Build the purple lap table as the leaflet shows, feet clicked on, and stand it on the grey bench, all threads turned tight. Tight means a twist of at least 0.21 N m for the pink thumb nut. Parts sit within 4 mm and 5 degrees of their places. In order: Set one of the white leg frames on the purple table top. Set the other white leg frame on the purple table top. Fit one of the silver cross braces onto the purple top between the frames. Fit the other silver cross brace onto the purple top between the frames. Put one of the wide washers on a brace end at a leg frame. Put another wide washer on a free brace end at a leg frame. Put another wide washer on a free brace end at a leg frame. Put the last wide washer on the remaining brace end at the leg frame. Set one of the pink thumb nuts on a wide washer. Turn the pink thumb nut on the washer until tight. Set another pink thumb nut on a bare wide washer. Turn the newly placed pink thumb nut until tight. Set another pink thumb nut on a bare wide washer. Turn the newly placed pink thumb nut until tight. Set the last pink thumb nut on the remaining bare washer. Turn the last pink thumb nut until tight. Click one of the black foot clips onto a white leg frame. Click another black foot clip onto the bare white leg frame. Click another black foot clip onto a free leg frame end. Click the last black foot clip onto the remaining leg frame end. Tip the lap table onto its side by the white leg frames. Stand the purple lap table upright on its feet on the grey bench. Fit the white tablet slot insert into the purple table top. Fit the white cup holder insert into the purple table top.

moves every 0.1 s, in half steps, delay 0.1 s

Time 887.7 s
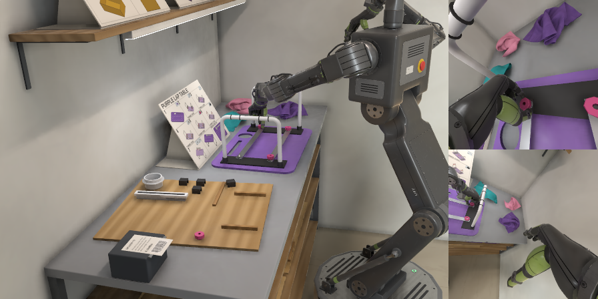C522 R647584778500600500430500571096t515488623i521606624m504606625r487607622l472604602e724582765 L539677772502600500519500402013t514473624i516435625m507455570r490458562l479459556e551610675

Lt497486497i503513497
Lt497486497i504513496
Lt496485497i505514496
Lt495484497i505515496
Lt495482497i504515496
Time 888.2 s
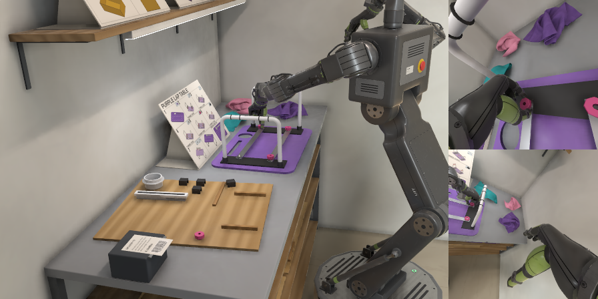C522 R647584778500600500430500571096t515488623i521606624m504606625r487607622l472604602e724582765 L539677772502600500520500402012t512473625i521436625m507455570r490458562l479459556e551610675

Li502515496
Lt497481497i500515496
L500498498500502500500t500486498i499511497
Lt496491499i500504499
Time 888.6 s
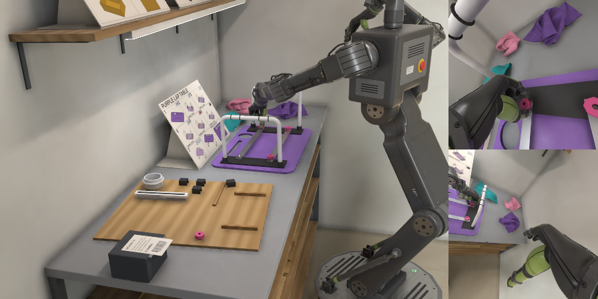C522 R647584778500600500430500571096t515488623i521606624m504606625r487607622l472604602e724582765 L540677772502600500519500402006t506470626i528444624m507455570r490458562l479459556e551609675

Lt492499499i504495501
Lt491500499i505493501
Lt497504499i501491501
Lt507508499i493491500
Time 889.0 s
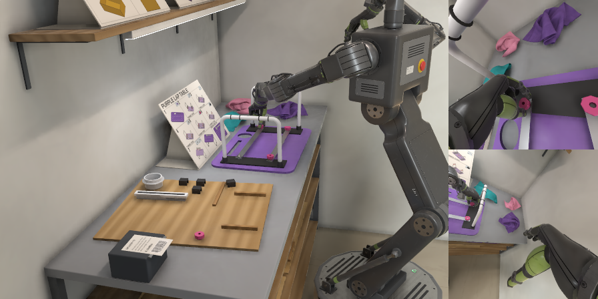C522 R647585778500600500430500571096t515488623i521606624m504606625r487607622l472604602e724582765 L539677772502600500519499402007t498469625i532439625m507455570r490458562l479459556e551609675

Lt514508500i486492500
Lt515507500i485494500
Lt499499500i501500500
Lt504500500i497499500m500501504r500500502l500500502
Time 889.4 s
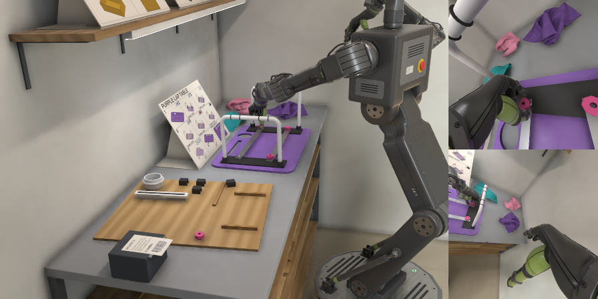C522 R647584778500600500430500571096t515488623i521606624m504606625r487607622l472604602e725582765 L539677772502600500519500402020t512477625i517430625m507455570r490458562l479459556e551609675

Lt503500500i497499500
Lt506502500i494498500
Lr500500502l500501501
Lr500501501
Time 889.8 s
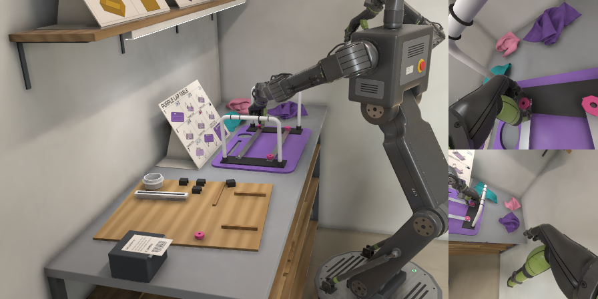C522 R647584778500600500430500571096t515488623i521606624m504606625r487607622l472604602e724582765 L539677772502600500519500402020t514478625i515429626m507456574r490458564l479460558e551610675

Lr500501501l500501501
Lr500501501
L500498496504496502500
L498498496508492503500l501500501
L498498496514488503500e484504480
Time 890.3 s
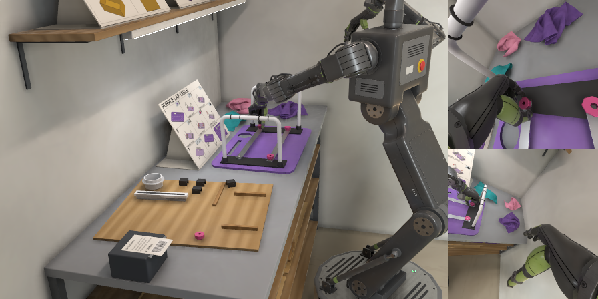C522 R647584778500600500430500571096t515488623i521606624m504606625r487607622l472604602e724582765 L539677772501600503522502402020t515478625i515429626m507456574r490459566l479461559e550610673

L499496494518484504500
L500496496512480503500
L500498496504476500500
L502498498502474500500
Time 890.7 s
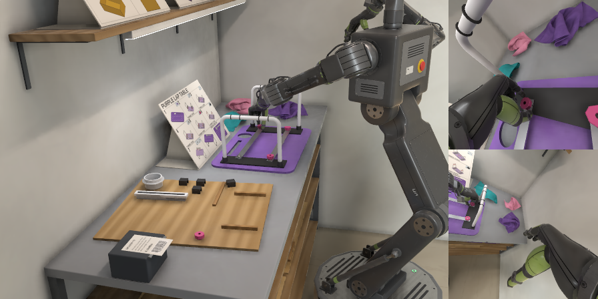C522 R647584778500600500430500571096t515488623i521606624m504606625r487607622l472604602e724582765 L538677772497599511536511407020t515478625i515429626m507456574r490459566l479461560e548612670

L502498498500474500500
L502496500500480500500
L500498498500488500500
L498498496500494500500
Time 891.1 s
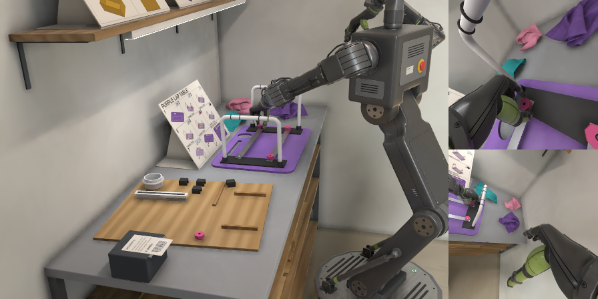C522 R647584778500600500430500571096t515488623i521606624m504606625r487607622l472604602e724582765 L538677773496599510550511414020t515478625i515429626m507456574r490459566l479461560e550613671

L500498496500496500500
hold
hold
hold
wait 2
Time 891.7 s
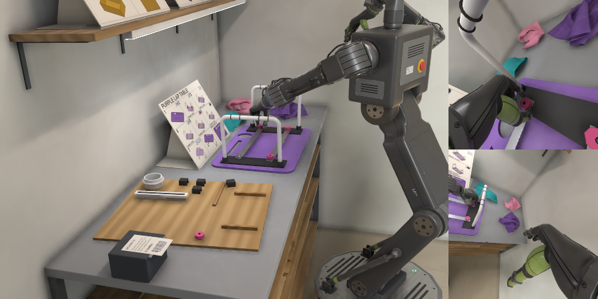C522 R647584778500600500430500571096t515488623i521606624m504606625r487607622l472604602e724582765 L538677773496599510551511415020t515478625i515429626m507456574r490459566l479461560e550613671

L498498496
L499498494
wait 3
Lt500493500i500511500
Li500512500
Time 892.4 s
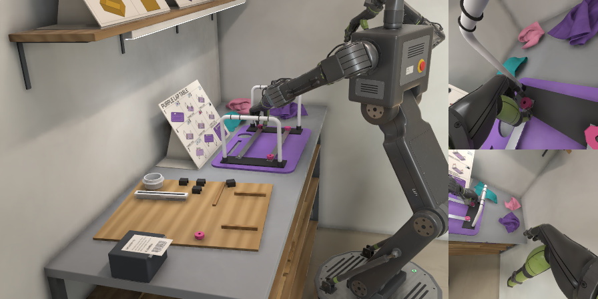C522 R647584778500600500430500571096t515488623i521606624m504606625r487607622l472604602e724582765 L538677772496599510551511415020t515478625i515429626m507456574r490459566l479461560e550614671

Lt501493500i500506500
Lt500494499i500500499
Lt502485495i503518494m500500499r500500499l500500499
Lt503471489i506534487m500500497r500500497l500500497
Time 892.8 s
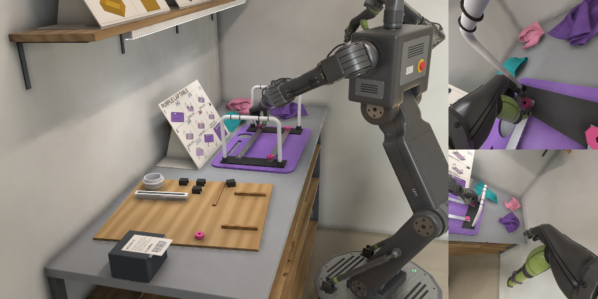C522 R647584778500600500430500571096t515488623i521606624m504606625r487607622l472604602e724582765 L538677772496599510551511415011t515470624i515433626m507456574r490459565l479461559e550614671

Lt505460480i509545476
Lt505461481m500500497r500500497
Li509543477m500500497r500500497l501500498
Lm500500497l501499498
L500498498500502500500m500500497r500500497l501499498
L500496498500506500500m500500497r500500497l500500498
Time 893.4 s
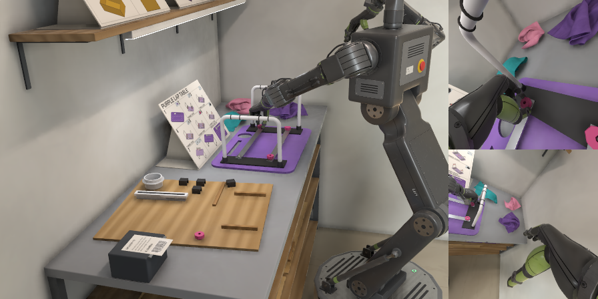C522 R647584778500600500430500571096t515488623i521606624m504606625r487607622l472604602e724582765 L538677772496599510551511415009t515469624i515434626m507456569r490460561l479460555e550614671

L500496496500510500500
L500498498502516500500m500500497r499499497l500500498
L500498498502520500500
L500496496500520500500
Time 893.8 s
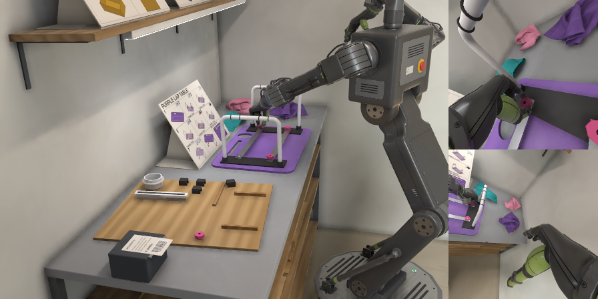C522 R647584778500600500430500571096t515488623i521606624m504606625r487607622l472604602e724582765 L538677772496599511543511410010t517469624i515434626m507456565r490459558l479460553e548613669

L500496498500520500500t502462481m500499498r500499499l500499499
L500496498502520500500
L502496498502522500500
L502496498500522500500t499463481i509544476r500499499l500499499
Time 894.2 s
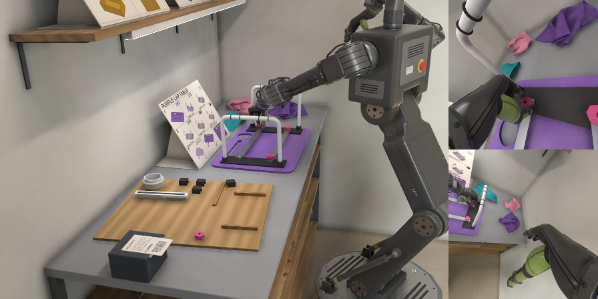C522 R647584778500600500430500571096t515488623i521606624m504606625r487607622l472604602e724582765 L538677772498599511529511405010t519469624i515434626m507455563r490458557l478459552e547612669

L502496498500518500500
L504496498502512500500
L504496498502510500500
L504496498500508498500t496463482i509545476
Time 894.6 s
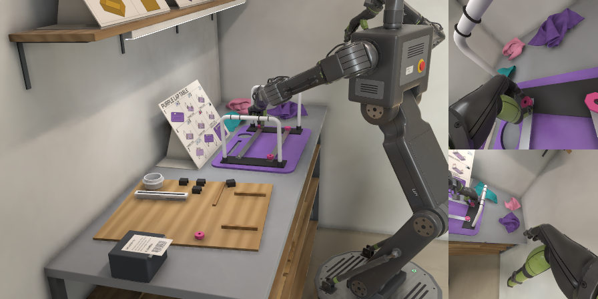C522 R647584778500600500430500571096t515488623i521606624m504606625r487607622l472604602e724582765 L538677772499599511518511402010t520469624i515434626m507455563r490458556l478458551e547611669

L504496498500508498500
L504496498502508500500
L504496498502508500500
L504496498500508500500t495463481i509545475
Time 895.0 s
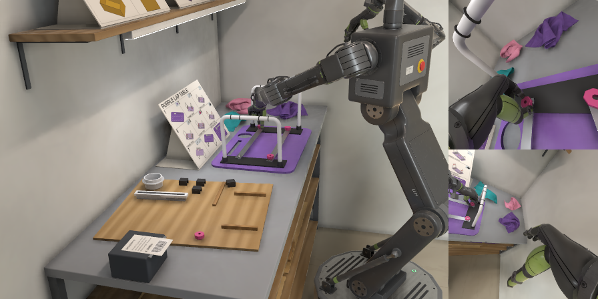C522 R647584778500600500430500571096t515488623i521606624m504606625r487607622l472604602e724582765 L538677772500599512513512402010t520469624i515434626m507455563r490458556l478458551e547611669

L504496498500508500500
L502496498500508500500
L502496498500508500500
L504496498500510500500t494463481
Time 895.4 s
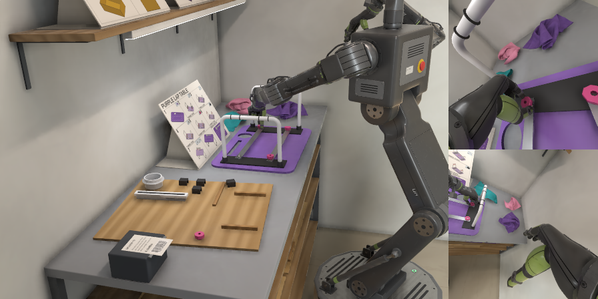C522 R647584778500600500430500571096t515488623i521606624m504606625r487607622l472604602e724582765 L538677772500599511508511401010t520469624i515434626m507455563r490458556l478458551e547611670

L504496498500512500500
L502496498500516500500
L502496496502518500500
L502496496502514500500
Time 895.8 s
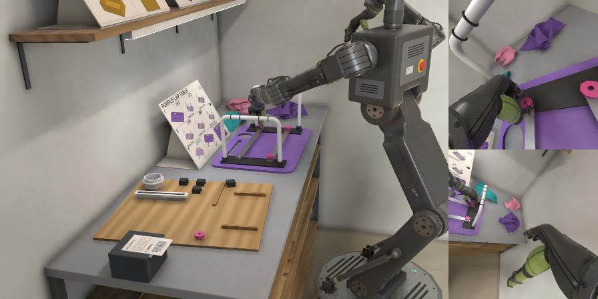C522 R647584778500600500430500571096t515488623i521606624m504606625r487607622l472604602e724582765 L538677772501599511499511401010t518470624i515434626m507455563r490458556l478458551e549612671

L502496496500510498500t494462482
L500496496500500500500
hold
hold
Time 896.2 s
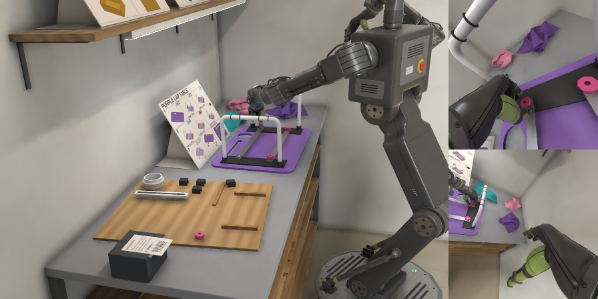C522 R647584778500600500430500571096t515488623i521606624m504606625r487607622l472604602e724582765 L538677772502599512496512401010t518470624i515434626m507455563r490458556l478458551e549612671

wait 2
Lt498466484i508542478
Lt496484495i504521494
Lt500501500i500499500
Lt499502500i500497500
L502498496t499504500i500495500
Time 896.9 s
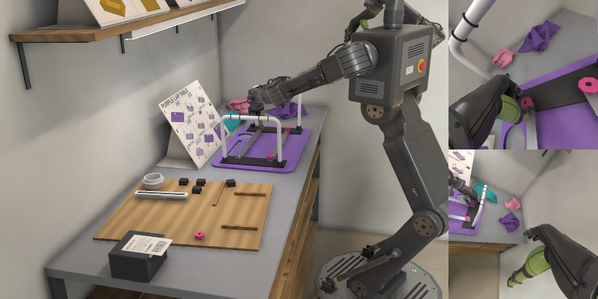C522 R647584778500600500430500571096t515488623i521606624m504606625r487607622l472604602e724582765 L538677772502599512496512401013t520471624i515432626m507455563r490458556l478458551e549612671

Lt497510499i500492499m500501504r500502502l500501501
Lt496510500i500494499m500501506r500502506l501502505
Lt497505500i500498499r500501505l500502504
Li500501500m499500506r500500504l501502506
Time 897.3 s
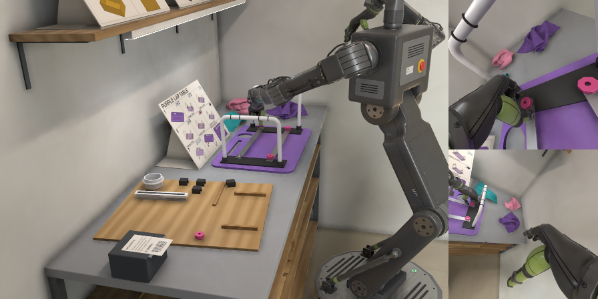C522 R647584778500600500430500571096t515488623i521606624m504606625r487607622l472604602e724582765 L538677772502599512495512401025t516481624i515425625m507456567r490460559l478460554e549612671

Lt499498500i500502500m499500505r500500502
Lm500500505r500500502l501500504
Lm500500502r500500502l500500502
Lm500500501r500500502
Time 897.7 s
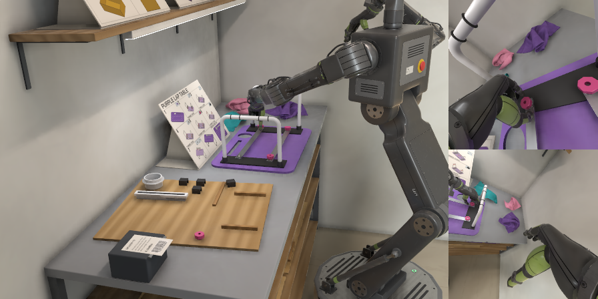C522 R647584778500600500430500571096t515488623i521606624m504606625r487607622l472604602e724582765 L538677772502599512495512401023t515479624i515427625m506457574r490459563l479461559e549612671

Lt500501500i500499500r500500502
L500484496m500500501r500500502
L500466496
L497452490500498500500t500501500
L498444480500496500500
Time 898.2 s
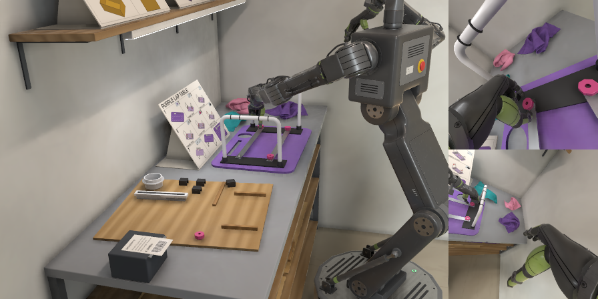C522 R647584778500600500430500571096t515488623i521606624m504606625r487607622l472604602e724582765 L538672772502599512495512401024t515480624i515426625m506457574r490459566l478461559e545609669

L490438457500490500500
L486436434498484498500
L479436420494480497500
L478440412492478499500e453466425
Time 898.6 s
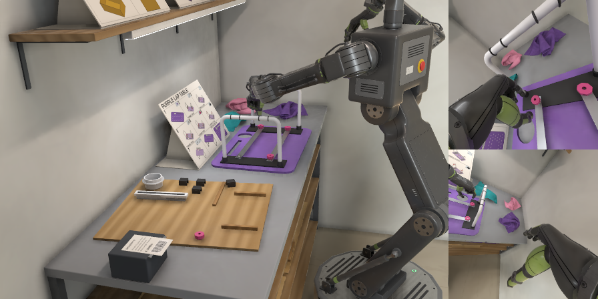C522 R647584778500600500430500571096t515488623i521606624m504606625r487607622l472604602e724582765 L535659762500599511505511401025t515481624i515425625m506457574r490459566l478461559e534604654

L476444409488476499500e460462430
L476446409484476499500
L476446409482478500500
L474448409482478500500
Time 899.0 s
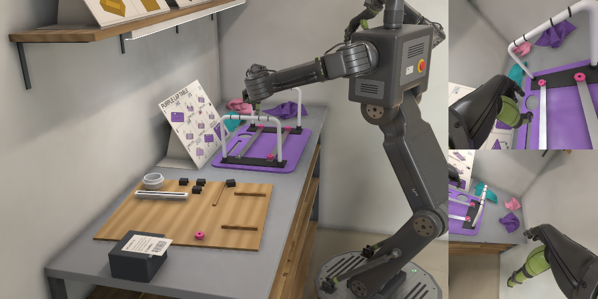C522 R647584778500600500430500571096t515488623i521606624m504606625r487607622l472604602e725582765 L530647742499600502523502403025t515481624i515425625m506457574r490459566l478461559e526596638

L474448407482476500500
L474450407480476502500
L474452407482476502500
L475452405484476503500e493464449
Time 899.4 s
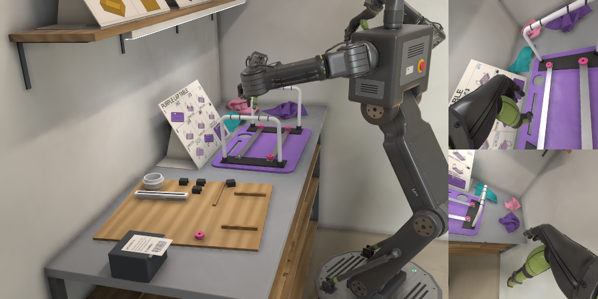C522 R647584778500600500430500571096t515488623i521606624m504606625r487607622l472604602e725582765 L524636721498599488540490409025t515481624i515425625m506457574r490459566l478461559e523589626

L473454403486476505500e495464441
L473458403487476505500e500470438
L475462401493476505500
L473464399497474506500
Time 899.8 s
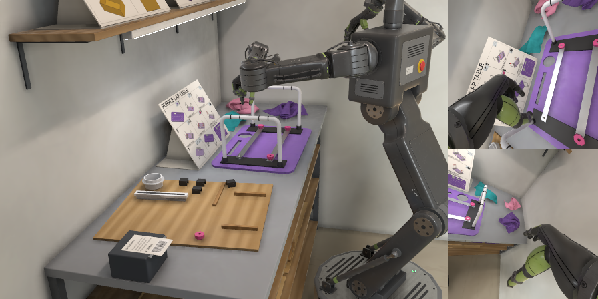C522 R647584778500600500430500571096t515488623i521606624m504606625r487607622l472604602e725582765 L518627700497598479557484419025t515481624i515425625m506457574r490459566l478461559e523582611

L471474397501474506500
L472482395505472507500
L474496393512472505500
L474512395516472505500
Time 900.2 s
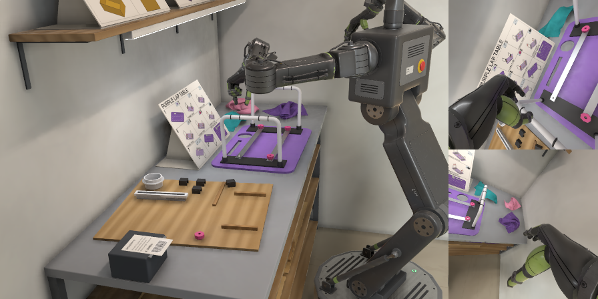C522 R647584778500600500430500571096t515488623i521606624m504606625r487607622l472604602e725582765 L512622677496598482573490432025t515481624i515425625m506457574r490459566l478461559e530580588

L475530399518470506500
L479548406520470506500
L480562416518472504500
L483574426514474501500
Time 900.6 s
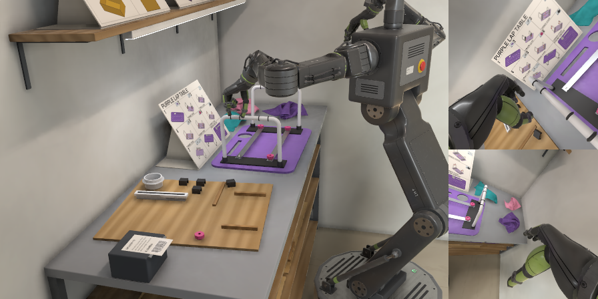C522 R647584778500600500430500571096t515488623i521606624m504606625r487607622l472604602e724582765 L506631656495600495587502450025t515481624i515425625m506457574r490459566l478461559e544576568

L487586441512474501500
L490594457508474501500
L499584494504478500500
L511568537502482500500
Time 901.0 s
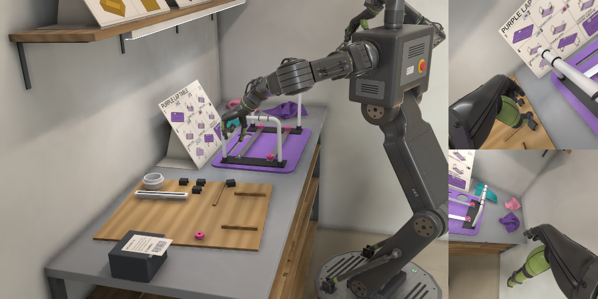C522 R647584778500600500430500571096t515488623i521606624m504606625r487607622l472604602e724582765 L503650645495600502595506468025t515481624i515425625m506457574r490459566l478461559e545576567

L515544554500490500500
L512520547
L509504531
L508500519
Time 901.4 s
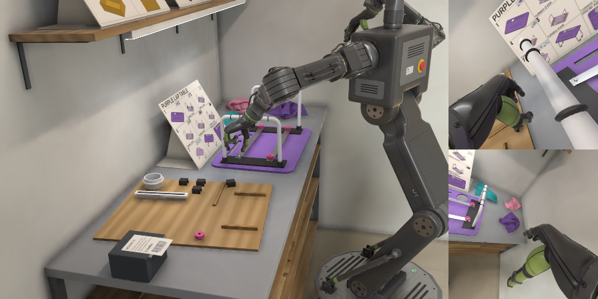C522 R647584778500600500430500571096t515488623i521606624m504606625r487607622l472604602e724582765 L506659655495600502596506474025t515481624i515425625m506457574r490459566l478461559e538583576

L505498509500498500500
hold
hold
hold
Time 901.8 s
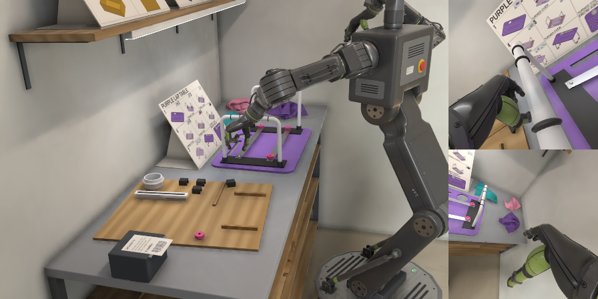C522 R647584778500600500430500571096t515488623i521606624m504606625r487607622l472604602e724582765 L506659657495600502597505475025t515481624i515425625m506457574r490459566l478461559e537584577

hold
hold
L502498500
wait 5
L500498500e502506498
Le504512496
Le507516495
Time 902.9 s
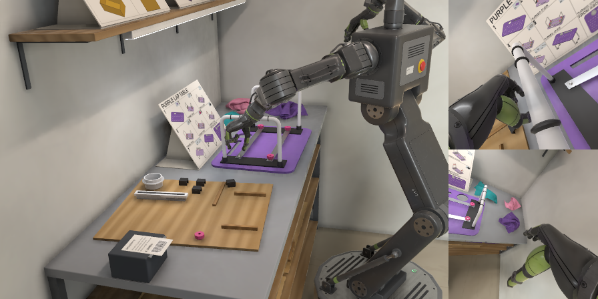C522 R647584778500600500430500571096t515488623i521606624m504606625r487607622l472604602e724583766 L506659657495600502597505475025t515481624i515425625m506457574r490459566l478461559e537585577

L500498498500502502500
Le506514497
L502496500
Le506518497
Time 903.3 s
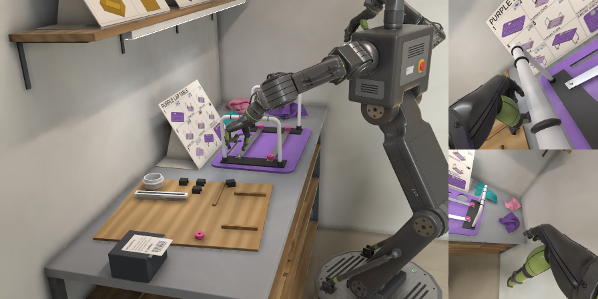C522 R647584778500600500430500571096t515488623i521606624m504606625r487607622l472604602e724582765 L506659657494600502597506474025t515481624i515425625m506457574r490459566l478461559e539588576

L500496502e509522493
Le509522495
Le508522497
L502498500e511526495
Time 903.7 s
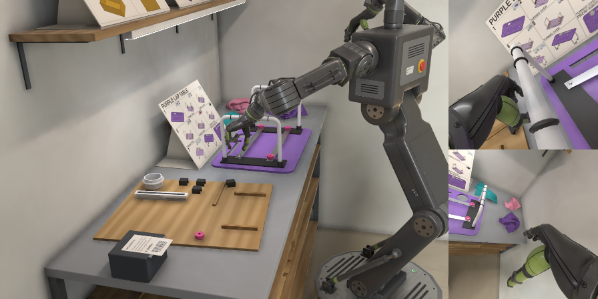C522 R647584778500600500430500571096t515488623i521606624m504606625r487607622l472604602e724583766 L506659657494600502597506475025t515481624i515425625m506457574r490459566l478461559e540593575

L502498502e513532495
Le516538496
Le520544496
L502498500e524552496
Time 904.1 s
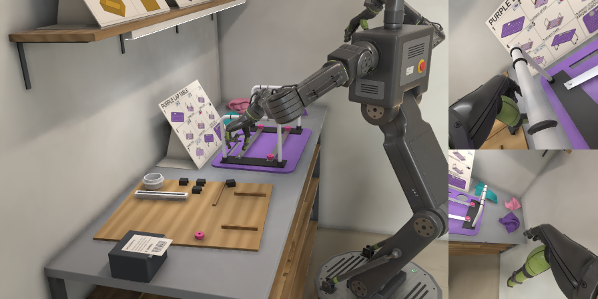C522 R647584778500600500430500571096t515488623i521606624m504606625r487607622l472604602e724582765 L506659657495600502597506475025t515481624i515425625m506457574r490459566l478461559e544601574

Le530560501
Le536566503
L500498500e539572510
Le543576516
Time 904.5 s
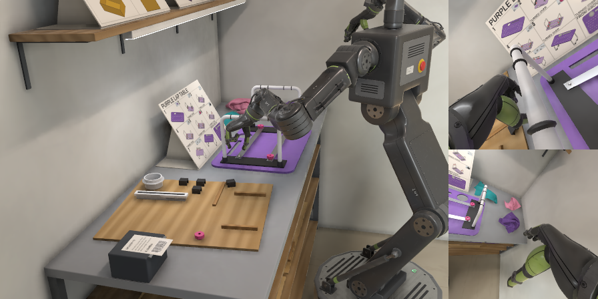C522 R647584778500600500430500571096t515488623i521606624m504606625r487607622l472604602e724582765 L507659657495600502597506475025t515481624i515425625m506457574r490459566l478461559e552615575

Le544574522
Le548572529
Le545566532
Le528538523
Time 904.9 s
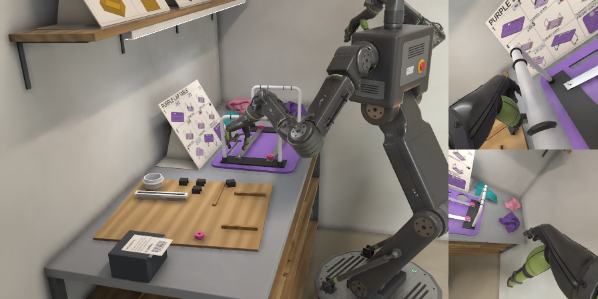C522 R647584778500600500430500571096t515488623i521606624m504606625r487607622l472604602e724582765 L506659657495600502597505475025t515481624i515425625m506457574r490459566l478461559e562631581

hold
hold
hold
hold
L496498482
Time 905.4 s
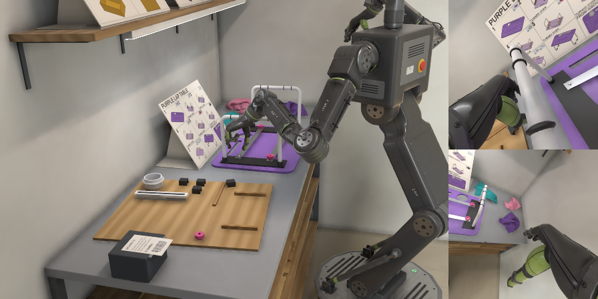C522 R647584778500600500430500571096t515488623i521606624m504606625r487607622l472604602e725582765 L506659657495600502597506475025t515481624i515425625m506457574r490459566l478461559e563632582

L492500461
L484500436500498500500
L478502418500492500500
L475504405500484500500
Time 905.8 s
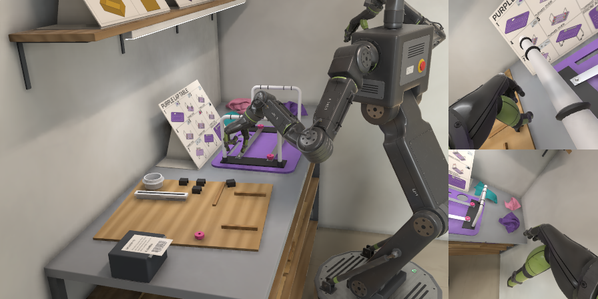C522 R647584778500600500430500571096t515488623i521606624m504606625r487607622l472604602e725582765 L504659647495600502597506477025t515481624i515425625m506457574r490459566l478461559e568628573

L475504401500478500500
L473504401500472498500
L473506401500466498500
L473508403500464498500
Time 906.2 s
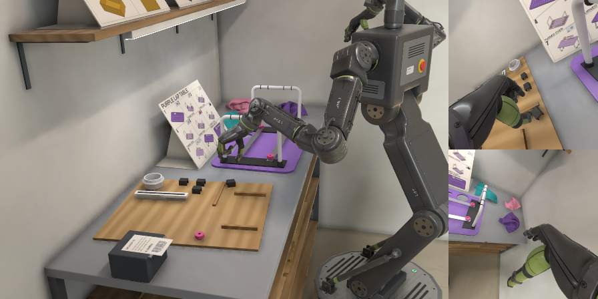C522 R647584778500600500430500571096t515488623i521606624m504606625r487607622l472604602e725582765 L498660625495600501600505495025t515481624i515425625m506457574r490459566l478461559e577627567

L475506405498464498500
L474504409498464500500
L474504411500464500500e508500497
L476506411500464498500e502498496
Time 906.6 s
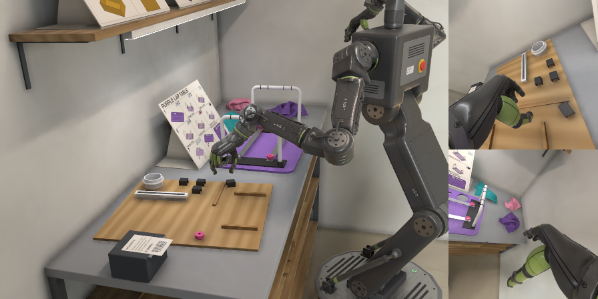C522 R647584778500600500430500571096t515488623i521606624m504606625r487607622l472604602e725582765 L493662604496600500597503523025t515481624i515425625m506457574r490459566l478461559e580628566

L476506413500464498500
L476504413500464500500
L476504413500464500500
L476506413500464498500
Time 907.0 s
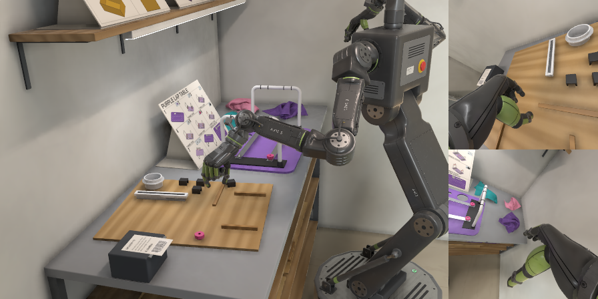C522 R647584778500600500430500571096t515488623i521606624m504606625r487607622l472604602e724582765 L488664584498600500587502549025t515481624i515425625m506457574r490459566l478461559e579628567

L476506413500464498500e478492502
L476506413498464500500e476488500
L476504413500464500500
L476506413500464500500
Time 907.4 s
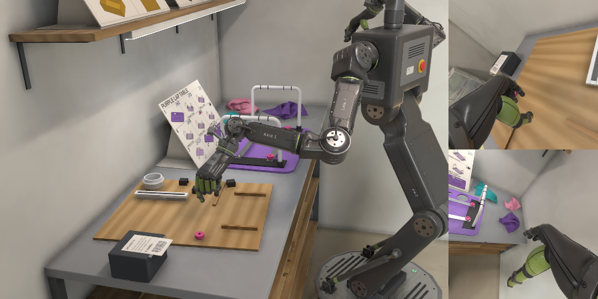C522 R647584778500600500430500571096t515488623i521606624m504606625r487607622l472604602e724582765 L482666565499600500570500571025t515481624i515425625m506457574r490459566l478461559e574626568

L476508413500466500500
L479514420500468498500
L482520432500472500500
L488522455498480500500
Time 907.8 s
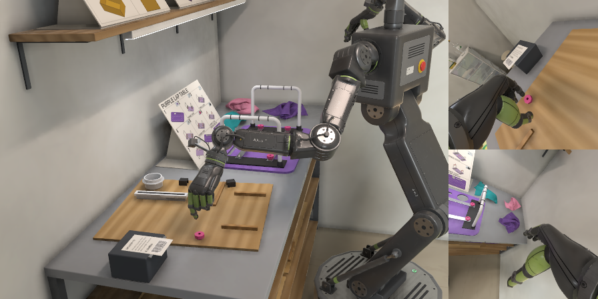C522 R647584777500600500430500571096t515488623i521606624m504606625r487607622l472604602e724582765 L478669546501600502550498587025t515481624i515425625m506457574r490459566l478461559e566623570

L494520477498490500500
L499514492
L502510498
hold
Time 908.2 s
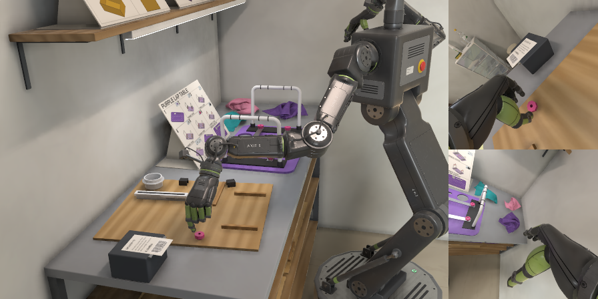C522 R647584778500600500430500571096t515488623i521606624m504606625r487607622l472604602e724582765 L476674541501600501544498590025t515481624i515425625m506457574r490459566l478461559e564623571

L500500502
hold
hold
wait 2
L502496502
